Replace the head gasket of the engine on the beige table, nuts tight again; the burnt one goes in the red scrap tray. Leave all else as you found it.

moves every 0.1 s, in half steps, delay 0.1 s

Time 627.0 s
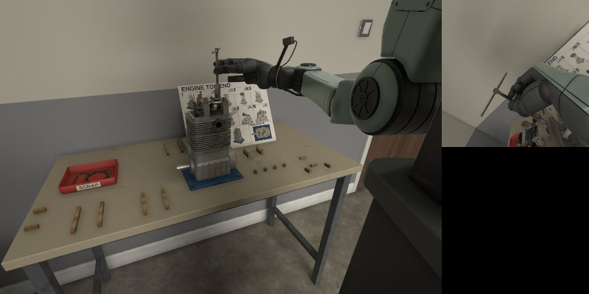C527 R500524434400501490490500600004t520542648i531565650m508566650r487549572e563521324

Ri499498499r500501498
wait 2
R499496498t501510497i499496499m500494497
R499490498t501515495i499494498m499491496r500501499
R500484500
R500480500
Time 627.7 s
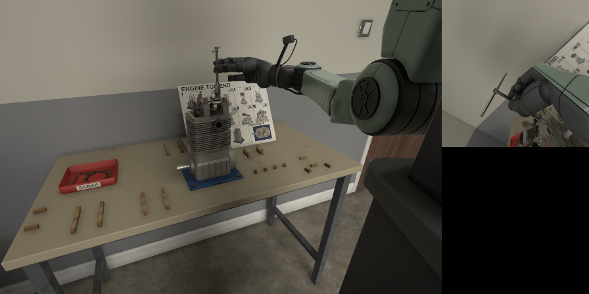C527 R500523434400501490490500600003t519543648i531565650m508566650r487551569e563521324

R499476498498498501500r499501499
R491478495495494498500
R472480486486484493500
R454484474477472486500
R446490471470466482500
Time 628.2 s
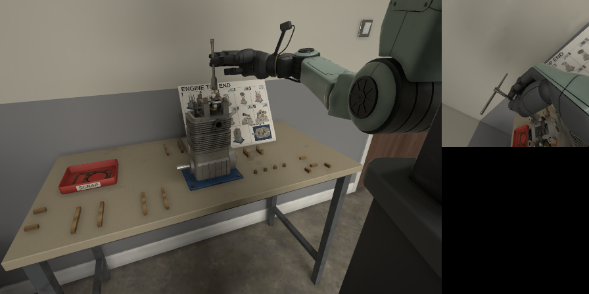C527 R496518431402503481481509598003t519543648i531565650m508565650r486552568e562521326

R446498471467466479500
R455504476472472482500
R468508481481478486500
R484510489490488491500
R497512497
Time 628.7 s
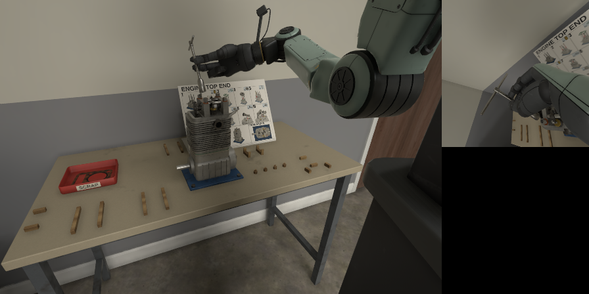C527 R484519423411509455461536585003t519543648i531565650m508565650r486552568e560519337

hold
hold
hold
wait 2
Rt502514496m500491495
hold
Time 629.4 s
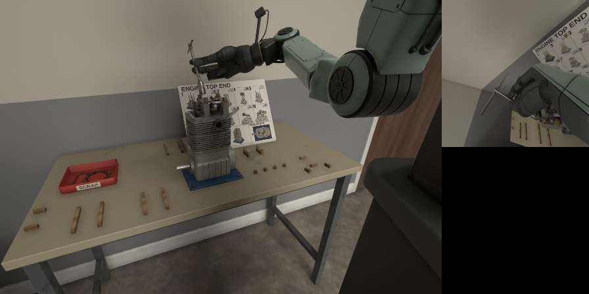C527 R484520423412510455461536585003t519543648i531565650m508565650r486552568e560519338

hold
R500504500
R502510499499502498500
R502512499
R502510499
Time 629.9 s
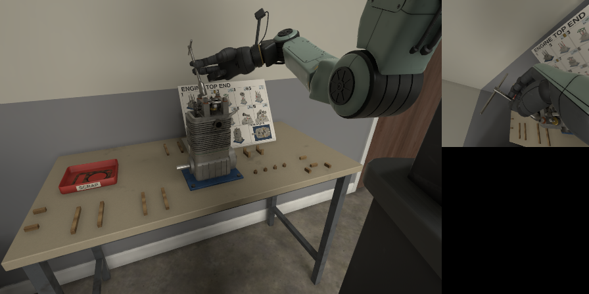C527 R484521423411511455462537585003t520543648i531565650m509565649r486552568e560519338

R503506497
R504502494
R508500492
R508500492500498500500
R504500494497486503500
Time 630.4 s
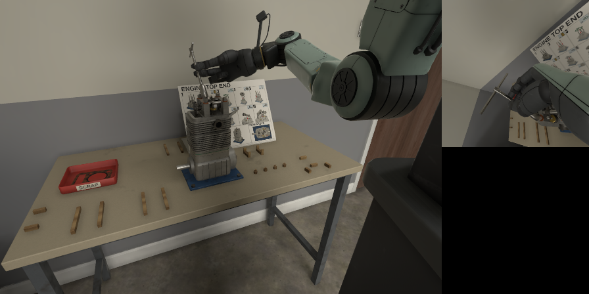C527 R486523422411511455462537585003t520543648i531565650m509565650r486552568e560519336

R500500496492476508500
R500502500493482505500
R501502502500496500500
R507498495509520496500
R514494487515542494500
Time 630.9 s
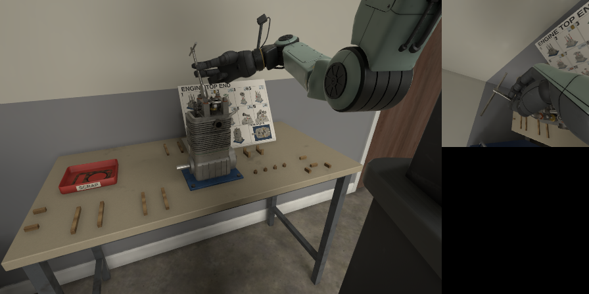C527 R486523422416507447453537580003t520543648i531565650m509565650r486552568e560518342

R515492485515542495500
R510494489512522501500
R503500497508496508500
R501504502505470515500i499496498m498489494
R500504500503454521500
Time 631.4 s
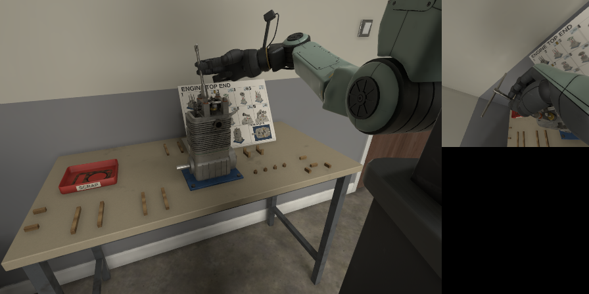C527 R488522419407512466470528591003t520543648i531565649m509566650r486552568e562521326

R503500497506464519500
R508498492510486513500
R511498486512514508500
R512498484512540503500
R514498483511546504500
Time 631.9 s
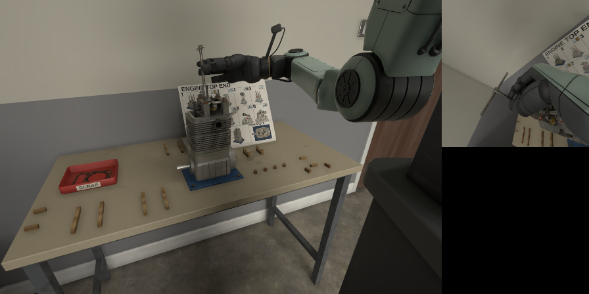C527 R490522418414503449450515585003t520543648i531565649m508565649r486552568e561519335

R511498484510530509500
R505500491508508509500
R502502499508484508500
R500504504506472508500
R500502504502482505500
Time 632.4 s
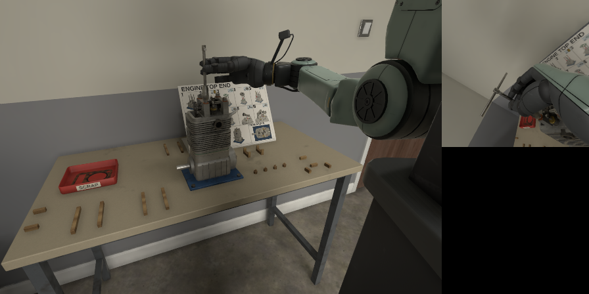C527 R492522415406501465465503594003t519543648i531565649m508565649r486552568e562521322

R501502502
R499502498
R497502499
hold
hold
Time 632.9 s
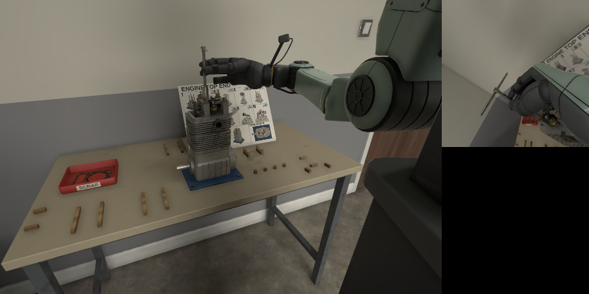C527 R491522416410499457457501590003t520543648i531565649m508565649r486552568e562520327

R501500502
hold
hold
hold
hold
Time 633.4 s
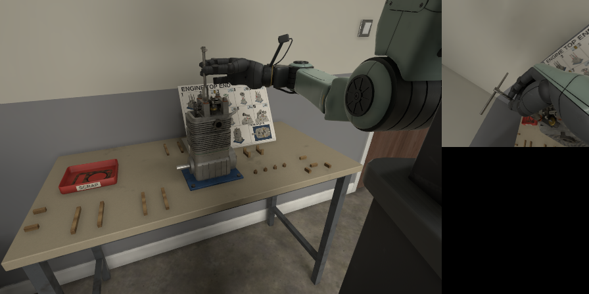C527 R491522416410499457457501590003t520543648i531565649m508565649r486552568e562520328

hold
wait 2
Rt500507498i499498500m500495498
Rt501500500i500500501m500499500
Rt500499500i500501500m500501500
hold
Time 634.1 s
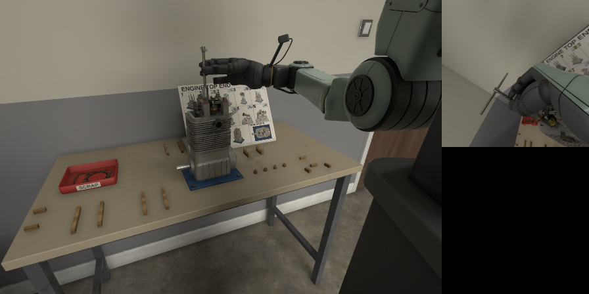C527 R491522416410499457457501590004t520542649i531566650m508565650r486552568e562520328

Rt500500499i500501499m500501499
Rt500499500i500502500m500501500
Rt500495500i500505500m500506500r500500501
Rt500492500i500509500m500511500r500498505
Rt500490500i500512500m500513500r500499506
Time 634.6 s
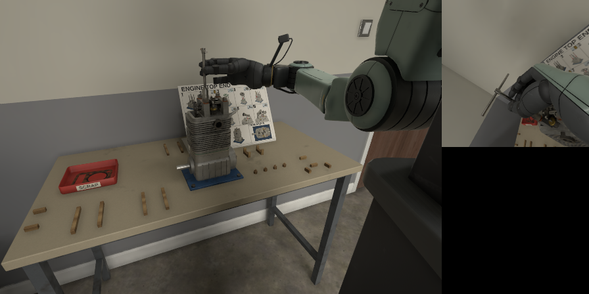C527 R491522416410499457457501590008t520540649i531568649m508567649r486552568e562520328

Rt500490500i500513501m500513501r500499506
Rt500489500i500513501m500511501r501499506
Rt500489500i500512500m500511500r501498505
Rt500488500i500511500m500511500r500498504
Rt500489500i500511500m500511500r500499502
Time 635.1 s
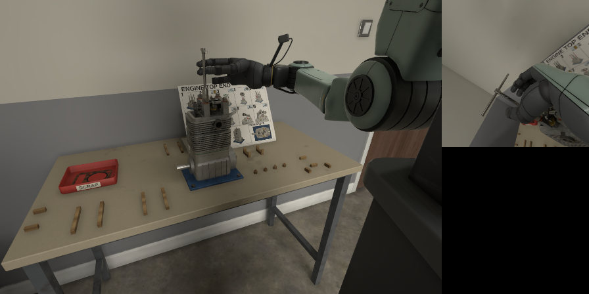C527 R491522416410499457457501590045t519524649i531588650m508588650r487549577e562520328

Rt500491500i500509500m500509500
Rt500495500i500506500m500506500
hold
hold
hold
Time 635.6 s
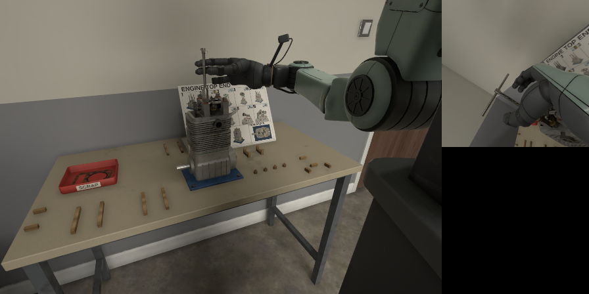C527 R491522416410499457457501590070t519512649i531600650m508601650r487548579e562520328

hold
R502500499
R505500502
R514498507503500497500
R530496513506500493500
R541486519512502484500
R547472523524504470500
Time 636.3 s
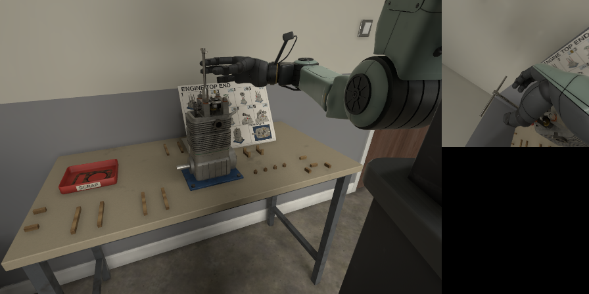C527 R496522418409504458458500591070t519512649i531600650m508601650r487548579e562520329

R538460516531504460500
R515450504535506456500
R498444496538506453500
R490440491539506450500
R487440490543506448500
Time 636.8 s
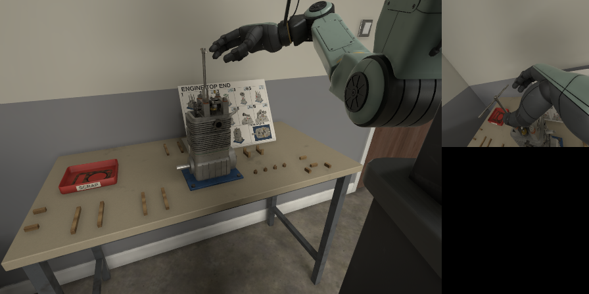C527 R502511421419552472461487591070t519512649i531600650m508601650r487548579e563520330

R482450488542506451500
R472464482535506456500
R464474477533506460500
R464482477531506460500
R467490479530504463500
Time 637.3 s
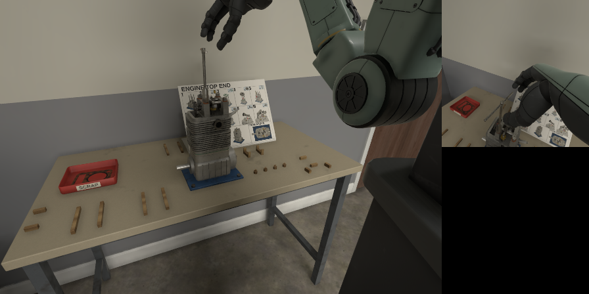C527 R497502417450587503457473586070t519512649i531600650m508601650r487548579e559520331

R470496481529504466500
R473504483528504468500
R484520488523504473500
R493532494516504478500
R497522499510502489500
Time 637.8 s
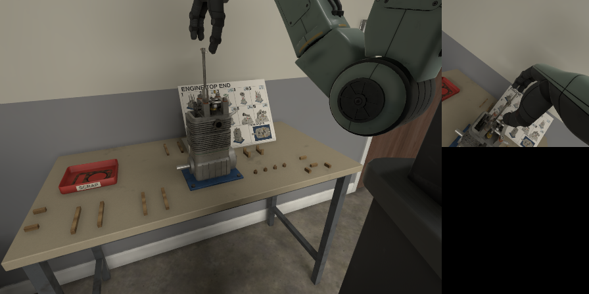C527 R491504414479594527452466581070t519512649i531600650m508601650r487548579e557520327

hold
hold
hold
R483500490
R462500484
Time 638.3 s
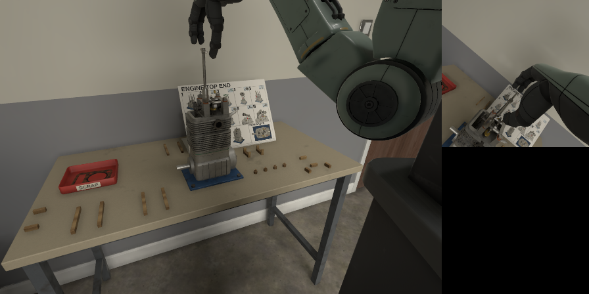C527 R491506414482594530451465580070t519512649i531600650m508601650r487548579e558521324

R444500496
R435500515
R440500542
R456500565
R492500576
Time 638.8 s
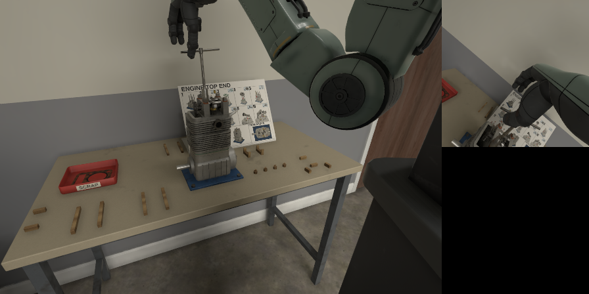C527 R477506417482594530451466580070t519511649i531600650m508601650r487548579e550519331

R528498573
R559498551
R577500521500500500500
R575500482t500501500
R560500452
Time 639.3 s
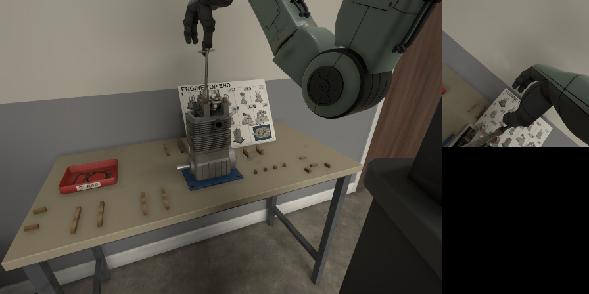C527 R485506432482594529451466580070t520511649i531601650m508601650r487548579e550518338

R529500431
R494500422
R459502435t500499500
R434502459
R423502499t500499500
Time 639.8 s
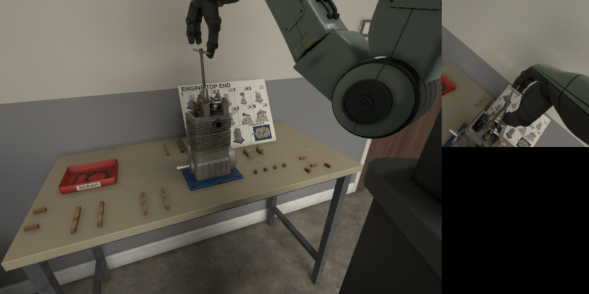C527 R489506415482594530451465580069t519512649i531601650m508601650r487548579e557520326

R427502532
R452500560
R485498576
R525498572
R557500556
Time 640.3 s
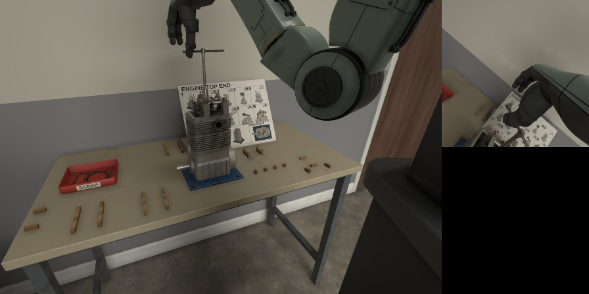C527 R475507427483594529451467580070t519511649i531601650m508601650r487548579e546518336

R576500524
R578498490
R561500454
R534502428
R498502425
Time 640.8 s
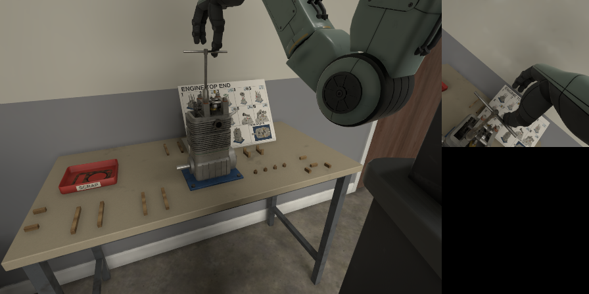C527 R493507425482594529451466580070t520512649i531601650m508601650r487548579e554519333

R462500434
R435500461
R422502492
R428502529
R447500558
